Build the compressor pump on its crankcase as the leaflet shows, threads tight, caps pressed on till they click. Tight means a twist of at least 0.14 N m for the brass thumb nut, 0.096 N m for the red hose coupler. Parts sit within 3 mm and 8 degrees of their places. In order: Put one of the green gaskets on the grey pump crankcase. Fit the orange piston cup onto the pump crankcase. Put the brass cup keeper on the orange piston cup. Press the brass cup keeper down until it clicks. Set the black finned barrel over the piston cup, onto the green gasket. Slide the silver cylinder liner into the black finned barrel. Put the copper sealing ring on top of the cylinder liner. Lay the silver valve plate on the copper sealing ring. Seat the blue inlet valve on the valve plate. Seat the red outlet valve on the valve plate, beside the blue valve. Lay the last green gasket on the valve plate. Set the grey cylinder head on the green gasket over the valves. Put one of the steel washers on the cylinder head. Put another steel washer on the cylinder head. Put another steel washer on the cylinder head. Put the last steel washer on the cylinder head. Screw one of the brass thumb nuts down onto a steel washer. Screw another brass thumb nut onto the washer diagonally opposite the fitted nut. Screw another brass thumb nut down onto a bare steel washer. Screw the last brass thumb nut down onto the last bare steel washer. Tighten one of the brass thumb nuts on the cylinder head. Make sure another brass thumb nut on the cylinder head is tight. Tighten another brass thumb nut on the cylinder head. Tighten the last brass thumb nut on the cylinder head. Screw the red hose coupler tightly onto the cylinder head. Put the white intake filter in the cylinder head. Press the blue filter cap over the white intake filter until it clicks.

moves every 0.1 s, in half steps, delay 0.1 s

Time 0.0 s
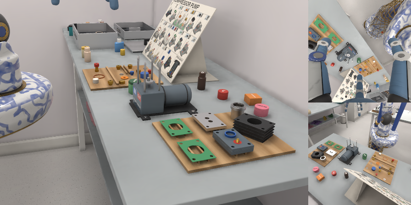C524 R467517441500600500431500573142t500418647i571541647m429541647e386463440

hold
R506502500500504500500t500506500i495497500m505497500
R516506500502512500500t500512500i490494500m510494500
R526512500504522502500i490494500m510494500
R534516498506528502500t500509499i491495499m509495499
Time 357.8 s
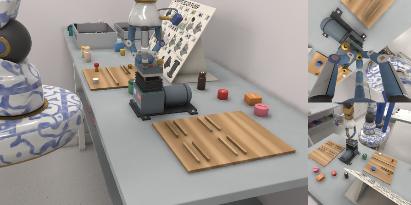C524 R496557459500600499415500447012t500486646i512506646m488506645e425458439

R503498501498442501500t500498500i502501500m499501500
R500500500498412501500m499501499
R500500500500398500500t500498500i501500499
R500500500500394500500t500499500
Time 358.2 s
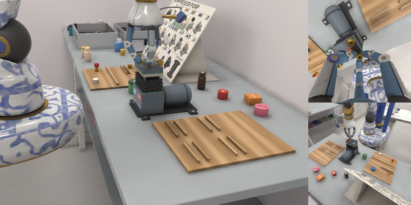C524 R496557459500600499439499421017t500483646i514508647m486507646e426459439

R500500500498394501500
R500500500498396501500
R500500500501396502500
R500498500501394502500i501501501m499501501
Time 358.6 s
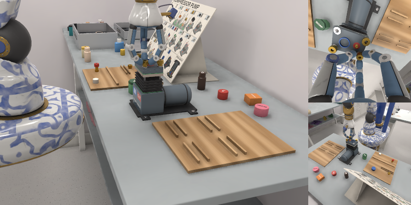C524 R496557459500600499515499401018t500482646i515508646m485508645e426458439

R500498500500394500500t500499500
R500500500498394501500
R499500498498396501500
R502500499500396500500m499500500
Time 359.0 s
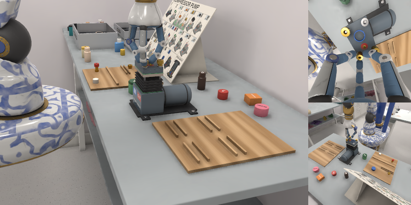C524 R496557459500600499587499451020t500482646i516509646m484509646e426458439

R500500500500394500500i501501500
R500500500498402501500m499501500
R500500500498440501500
hold
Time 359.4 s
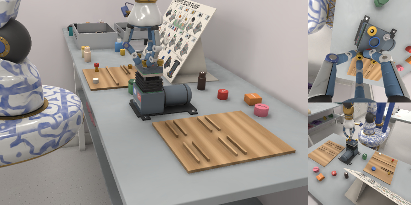C524 R496557459500600499596500527022t500481646i516509646m484509646e425458439

hold
R500498500500500500500
hold
R500500500
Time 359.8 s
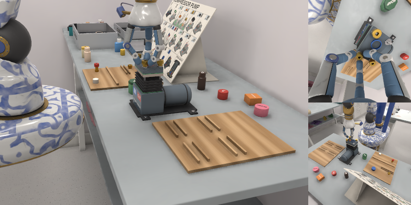C524 R496557459500600499593500536022t500481646i517510647m483510646e426458439

Rt500502500i498499500m501499500
R500500500500504500500t500504500i496498500m503498500
R500500500500508500500
R499500498500516500500t500504500i496498500m503498500
R499500498500526500500t500499500i496498500m504498500
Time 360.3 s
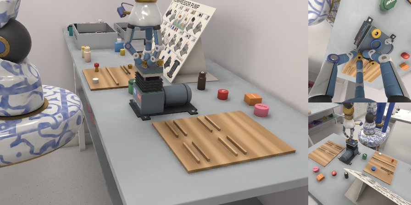C524 R496557459500600499594500533017t500484646i514508647m485508646e426458439

R500500500500540500500i499500500
R502500499500552500500t500503499i496498498m503498499
R502500499502556499500t500510496i488494493m510494494
R501500497502556499500t500516492i480489487m517489488
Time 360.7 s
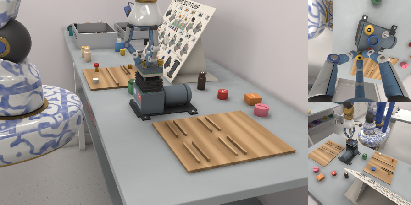C524 R496557459500600499600500504015t500484646i514507647m487508647e426459439

R501498497500556500500
R501498497500556500500t500512494i483492490m513491492
R501498497500556500500t500514493i481492489m514489491
R499498498500556500500t500516492i479491487m516488489
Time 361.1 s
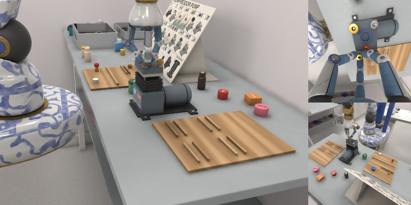C524 R496557459500600499594500466012t500486646i513505646m489508645e426459439

R499498498499556498500t500517491i478490486m517488488
R498498496501556497500
R498498496502556499500
R499498498500556500500
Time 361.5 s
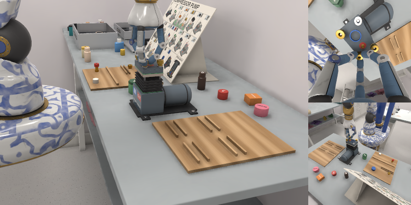C524 R496557459500600499571499430011t500486646i513506646m490508645e426458439

R499498498500556500500
R499498498500556500500i478490486m515487489
R497498499500556500500t500515492i480491488m513488490
R497498499500556500500t500517491i478490486m515487489
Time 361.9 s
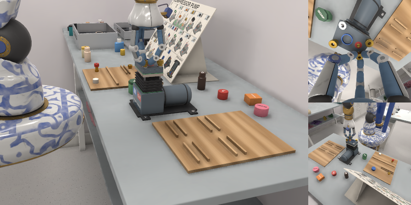C524 R496557459500600499530499405011t500486646i513506646m490508645e426459439

R497498499500556500500
R497498499500556500500m515487489
R497498499500556500500
R497498499499556498500
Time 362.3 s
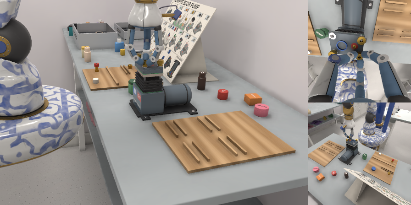C524 R496557459500600499487499401011t500486646i512506646m490508645e426458439

R497498499499556498500
R497498499500556500500
R498498501500556500500
R498498501500556500500
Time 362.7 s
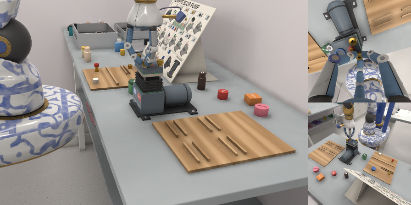C524 R496557459500600499446499416011t500486646i512506646m490508645e425458439

R498498501502556499500
R498498501502552499500
R498498501500532500500
hold
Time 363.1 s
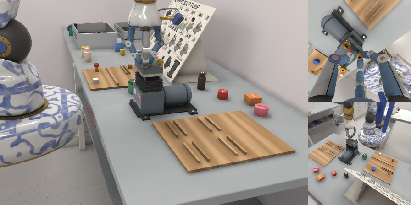C524 R496557459500600499417500445011t500486646i512506646m490508645e425458439

hold
R498498501500494500500t500513493i484492490m511490492
R500498500500486500500t500505498i494497497m504496498
R500498500500482500500t500499500i501500500m499500500
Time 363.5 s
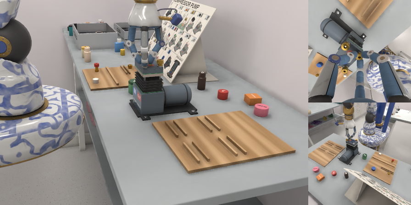C524 R496557459500600499415500448011t500486646i512506646m490508645e425458439

R500498500500472500500t500499500i501501500m499501500
R500498500500442500500t500498500i501501500
R500498500498410501500t500498499i501501499m499501499
R500500500498398501500
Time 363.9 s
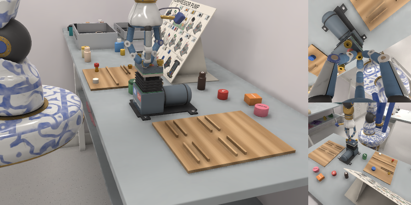C524 R496557459500600499432500427016t500484647i514508647m487508646e425458439

R500500500499396503500
R500500500499394503500i501500500
R500500500500394500500
R500500500500396500500i501500500
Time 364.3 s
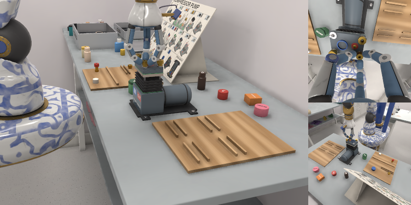C524 R496557459500600499495499400018t500482646i515508646m487509645e426459439

R500498500500396500500t500500501m499500501
R502500499498394501500
R500500500498394501500t500499501i501501501m499500501
R500500500499396503500m498500500
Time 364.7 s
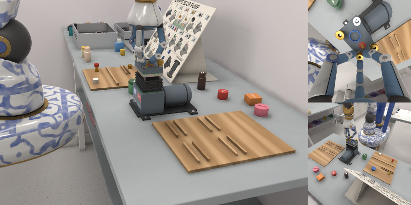C524 R496557459500600499576499435019t500482646i516508646m486509646e425458439

R500500500499396503500m498500501
R500500500500396500500
R500498500500402500500
R500498500500440500500
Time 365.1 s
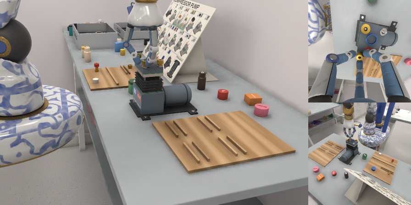C524 R496557459500600499600500509022t500481647i517509647m484509647e425458439

R500500500500480500500
hold
hold
R500500500500504500500t500503500i497499500m503498500
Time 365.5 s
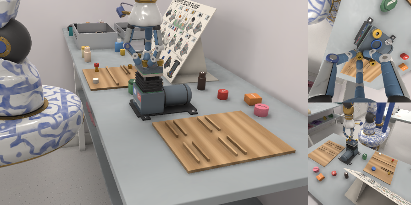C524 R496557459500600499593500536022t500481647i517509647m483509647e425458439

R500500500500510500500t500505500i495498500m505497500
R500500500500518500500t500505500
R502500499500526500500t500505500i495497500m505497500
R502500499500538500500t500501499i498499499m502499499
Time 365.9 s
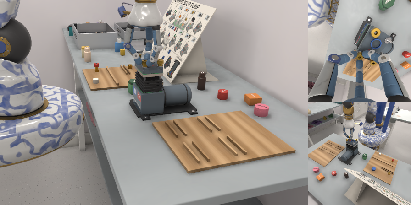C524 R496557459500600499596500528015t500485647i514508647m486508647e425458439

R500500500500550500500t500508496i490495494m510494494
R500500500500556500500t500514492i482491489m517490489
R502500499500556500500t500513493i484492490m515490490
R501498497502556499500
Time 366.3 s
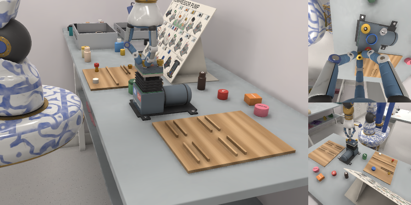C524 R496557459500600499600500493012t500486646i513506646m488507647e426459439

R501498497502556499500t500512494
R501498497500556500500t500514493i482491489m516491490
R501498497500556500500t500516492i480490488m518490489
R501498497500556500500t500517491i478489486m520489487
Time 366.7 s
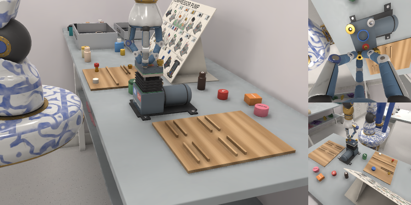C524 R496557459500600499590500457012t500486646i513506646m489506646e426459439

R501498497499556498500
R501498497499556498500
R499498498502558499500m519490488
R499498498502558499500
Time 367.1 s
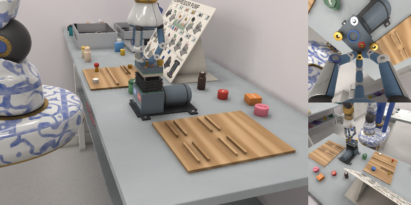C524 R496557459500600499559499419011t500486646i513506646m489505646e426458439

R499498498500556500500
R499498498500556500500
R499498498500556500500
R499498498500556500500
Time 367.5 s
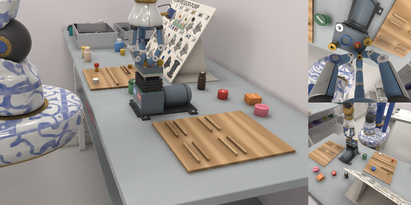C524 R496557459500600499519499402011t500486646i513506646m489505646e425458439

R499498498500556500500
R499498498500556500500
R499498498500556500500
R499496498500556500500
